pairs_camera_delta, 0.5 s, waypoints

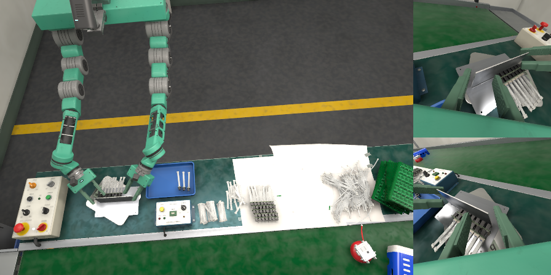R -489 282 1209, 62 77 14, -71 63 -30, 47. L -353 271 1212, -49 86 13, -81 -51 29, 45. Base. Camera 2018, -3 -47 -88

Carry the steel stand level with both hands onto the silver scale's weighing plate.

R: position x=-39 y=-69 z=-49 rotation rx=+0.0 ry=-0.1 rz=+0.0 grip=+9 | L: position x=+29 y=-75 z=-50 grip=+11 | base forward=+0 left=+0 turn_left=+0.0
